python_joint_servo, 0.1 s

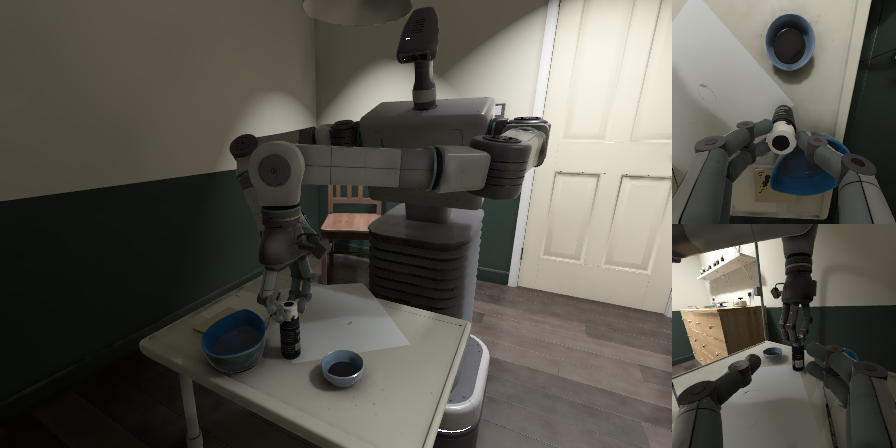R joints 95 72 -119 122 -85 -37 -119, 568 -131 123, 77 64 0, 64 -77 0, 49, tips 0 -34 146, 12 32 146, -12 32 146. L joints 102 -1 -83 59 82 -94 -122, 727 -47 92, -2 1 -100, 100 -2 -2, 23, tips 0 20 145, 12 -20 146, -12 -19 146. Torso joints 110. Camera 1128 276 380, -84 -48 -27, -49 87 -1
right.servo_j([1.655, 1.265, -2.071, 2.130, -1.482, -0.639, -2.070])
right.gripper.move(0.049)
right.move_thumb(0.000, -0.034, 0.146)
right.move_index(0.012, 0.032, 0.146)
right.move_middle(-0.012, 0.032, 0.146)
left.servo_j([1.787, -0.009, -1.451, 1.036, 1.423, -1.633, -2.125])
left.gripper.move(0.023)
left.move_thumb(0.000, 0.020, 0.145)
left.move_index(0.012, -0.020, 0.146)
left.move_middle(-0.012, -0.019, 0.146)
torso.move(0.110)

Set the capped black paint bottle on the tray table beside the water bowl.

right.gripper.move(0.050)
right.move_index(0.012, 0.033, 0.146)
left.gripper.move(0.036)
left.move_thumb(0.000, 0.028, 0.145)
left.move_index(0.012, -0.028, 0.146)
left.move_middle(-0.012, -0.028, 0.146)
